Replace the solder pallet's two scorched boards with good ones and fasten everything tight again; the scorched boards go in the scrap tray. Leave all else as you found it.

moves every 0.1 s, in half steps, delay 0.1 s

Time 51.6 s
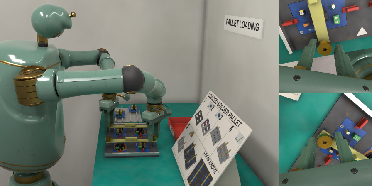C516 R518636561500600500430500429035e494555498 L467636597500600500454500411034e450566667

R500500500500612500500 L500500500500612498500
R498500500500612500500 L500498500500612498500e494522502
R498500498500612498500 L498498500500612500500
R500498500500610498500 L498500500500610500500
R500498500500610500500 L500500500500610498500
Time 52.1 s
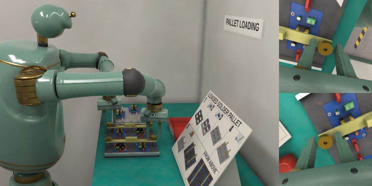C516 R518637561500600500401500515035e494558497 L467636597500600500401500486034e448571667

R498500500500610500500 L500500500500610498500
R498500500500612500500 L498500500502612500500
R500498500500610500500 L498500500500610500500
R500498500500610500500 L500498500500610500500
R498500500500612500500 L500498500500612498500
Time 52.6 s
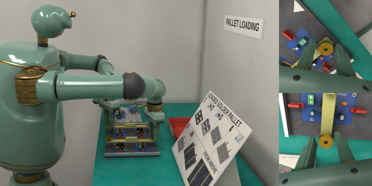C516 R518636561500600500463500593035e495560496 L467636598500600500438500578034e447575667

R498500500500612500500 L498500498500612498500e494524500
R500498498500610500500 L498500500500610500500
R500498500500610500500 L500500500500610500500
R498500500500610500500 L500500500500610500500
R498500500500612500500 L498500500500612500500
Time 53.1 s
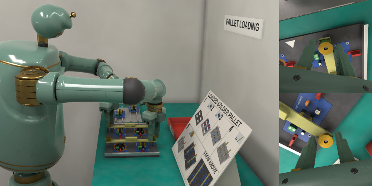C516 R518636561500600501570500572035e495564495 L467636597500600500546500589034e446580667

R498500500500612500500 L498498500500612500500
R500498500500602500500 L498498500500602500500
R498498500500564500500 L500500498500564500500
L500500500500524500500
hold
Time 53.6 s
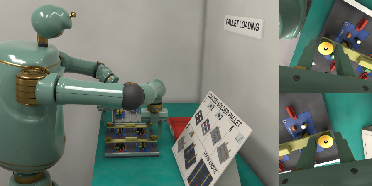C516 R518636561500600500600500498035e494568494 L467636597500600500596500527034e445584667

R500500500500500500500
hold
R500498500500496500466 L500500498500494500466e496508500
R498498500500476500500 L498500498500476500500
R498500500500452500500 L500500500500452498500
R498500500500422500500 L500500500500424500500
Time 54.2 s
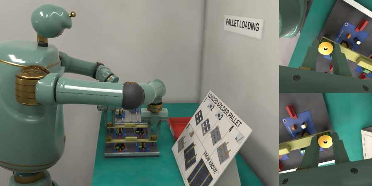C516 R518636561500600500600500505024e494568494 L467636597500600500594500534025e445585667

R498500500500400500500 L498500500500400500500
R498500500500390500500 L498500500500390500500
R498500500500388500500 L498500500500388500500
R498500500500390500500 L498500498500390500500
R498500498500390500500 L498500498500388500500
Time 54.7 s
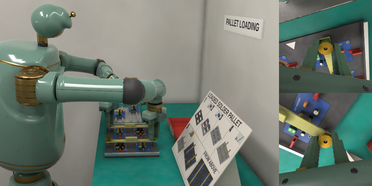C516 R518636561500600500558500581023e495564495 L467636598500600500532500595025e446580667

R498500498500388500500 L498500498500388500500
R498500498500388500500 L498500498500390500500
R498500498500388500500 L498500498500390500500
R498500498500390500500 L498498498500390500500
R498500498500390500500 L498500496500388500500
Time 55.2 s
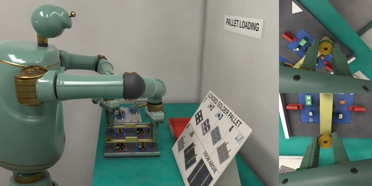C516 R518636562500600500459500591023e495560496 L467636598501600500434500575025e447575668

R498500498500390500500 L498500496500390500500
R498500498500388500500 L498500496498388500500e504488498
R498500498500388500500 L500498496498388500500
R498500498500388500500 L500498496498388500500
R498500498500388500500 L500498496498388500500
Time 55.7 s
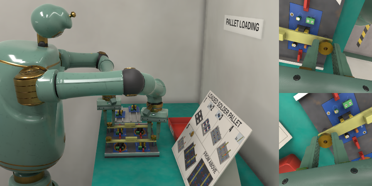C516 R518636562500600500401500510023e494557498 L467636598500600500402501480025e449570667

R498500498500388500500 L500498496498388500500
R498500498500390500500 L500498496498390500500
R498500498500390500500 L500498496498390500500
R498500498500388500500 L502498496498388500500e502492498
R498500498500388500500 L502498496498388500500
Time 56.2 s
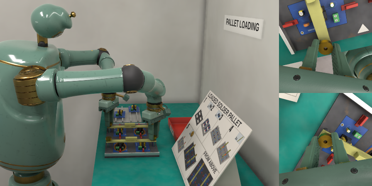C516 R518636562500600500441500419023e494555498 L466636598500600501468501405025e450565667

R498500498500390500500 L502498496498390500500
R498500498500390500500 L502498496498390500500
R498500498500396500500 L502498498500396500500
R498500498500434500500 L502498498500436500500
L502500498500478498500
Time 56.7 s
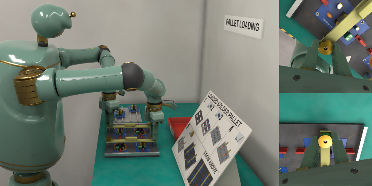C516 R518636561500600500530500405023e494553499 L467636598500600500557501418025e451561666

hold
hold
L500500500500500500500
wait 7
R498500498498504500515 L500500500500504500515
R498500498498524500511 L500500498500524500509
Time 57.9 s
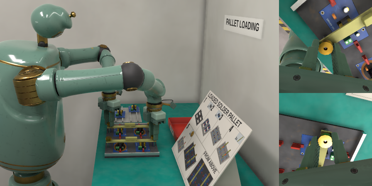C516 R518636561500600501548500412023e494553499 L467636598500600500572500430025e451561666

R500500500500550500500 L500500498500548498500
R500498500500578500500 L500498498498578498500
R500498500500600500500 L500498500500600500500
R500500500500610500500 L498498500500608500500
R500500498500612500500 L498500500500612500500
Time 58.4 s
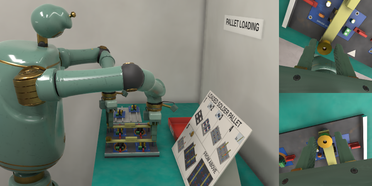C516 R518636561500600500496500400034e494554499 L467636598500600500525500403034e451563666

R498498500500610500500 L500500500500610500500
R498498500500610498500 L500500500500612500500
R500500500500610498500 L500498500500612498500
R500500500502610500500 L498500500500610498500e494524502
R500498500502610500500 L498500500500610500500
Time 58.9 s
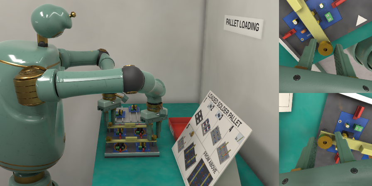C516 R518636561500600500411500454034e494556498 L467636598500600500428500431034e449567667

R498498500500612500500 L498500500500610500500
R498500500500612500500 L500500500500610498500
R498500500500610500500 L500498500500612498500
R500500498500612500500 L498498500502612500500
R500498500500612500500 L498500500502610500500
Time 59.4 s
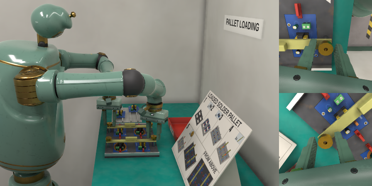C516 R518636561500600501411499545034e494558497 L467636598500600500401500517034e448572668

R498498500500610500500 L500500498500610500500
R498500500498610500500 L500500500498610498500
R498500500500610500500 L498500500498610498500
R500500500500610500500 L498500500500610500500
R500498500500612500500 L500498498502612500500e496522498
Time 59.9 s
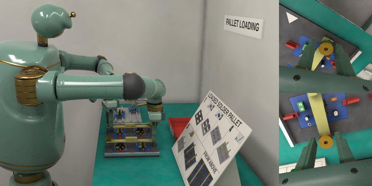C516 R518636561500600500504500600034e495561496 L467636598500600500475500597034e447576668

R500498500500610500500 L500498500500612500500
R498498500500610500500 L498500500500612500500
R498500498498612500500 L498500500500610498500
R500500500500612500500 L500500500500610498500
R498500500500604500500 L500500502500604500500
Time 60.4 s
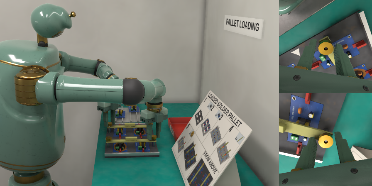C516 R518636561500600501583500555034e494565495 L467636597500600500564500577034e446582667

R498498500500564500500 L498500500500564500500
R498498500500522500500 L498500498500522500500
hold
R500500500 L500498500
hold
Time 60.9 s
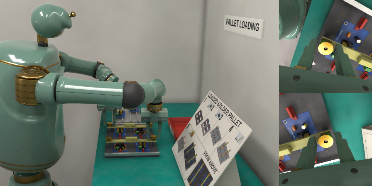C516 R518636561500600500600500497034e494567494 L467636597500600500596500527034e445584667

hold
hold
R498498500500476500466 L498500500500476500466
R498498500500450500500 L498500500500450500500
R500498500500422500500 L500498500500422500500
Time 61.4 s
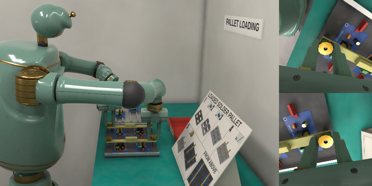C516 R518636561500600500599500510025e494567494 L467636597500600500592500539024e445583667

R498498500500400500500 L500498500500402500500
R498498500500390500500 L498498500500390500500
R498498500500388500500 L498498500500388500500e504488500
R498500500500390500500 L498498498500390500500
R498500500500388500500 L498498498500388500500
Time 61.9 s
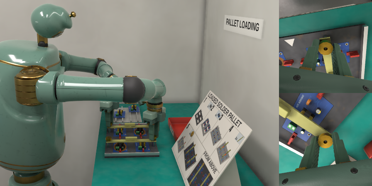C516 R518636561500600500550500587025e495563495 L467636598500600500522500597024e446579667

R498500498500388500500 L498498498500388500500
R498500498500388500500 L498498498500388500500
R498500498500388500500 L498498498500388500500
R498500498500388500500 L498498498500388500500
R498500498500390500500 L498498498500390500500
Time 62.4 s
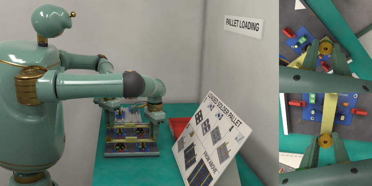C516 R518636562500600500450500586025e495559496 L467636598500600500426500568024e448574668

R498500498500388500500 L498498496498390500500
R498500498500388500500 L498498496498388500500
R498500498500388500500 L500498496500388500500
R498500498500388500500 L500498496500388500500
R498500498500390500500 L500498496498388500500
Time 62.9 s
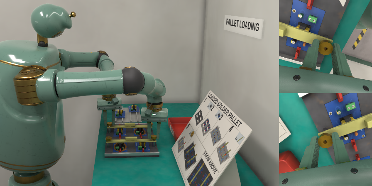C516 R518636562500600500400500510025e494557497 L467636598500600501402500480024e449569667

R498498498500388500500 L500498496498388500500
R498498498500388500500 L500496496498388500500e502490498
R498498498500390500500 L500496496500390500500
R498496498500388500500 L500496496500388500500
R498496498500390500500 L500494498498390500500
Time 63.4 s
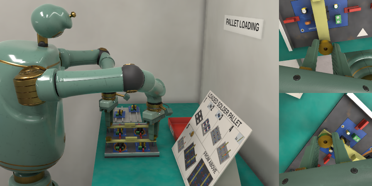C516 R518636562500600500442500419025e494554498 L467636598500600501468501405024e450565667

R500496498500390500500 L500496498498390500500
R500496498500390500500 L500496498500390500500
R500496498498396500500 L500496498500396500500
R500498498498434500500 L500496498500434500500
R498498500500478500500
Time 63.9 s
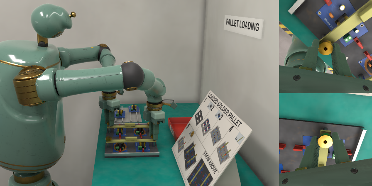C516 R518635561500600500539500408025e494553499 L467635598500600500565500424024e451560666

hold
hold
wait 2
L500500498500520498515
L500500498500546498510
L500500500500572500500
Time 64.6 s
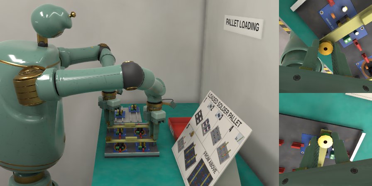C516 R518635561500600500548500412025e494552499 L467635598500600500570500429024e451560665

L498500502500590500500
L498502500500600500500e494524506
L500500500500600500500
L500500500500600500500
L498502500500600500500
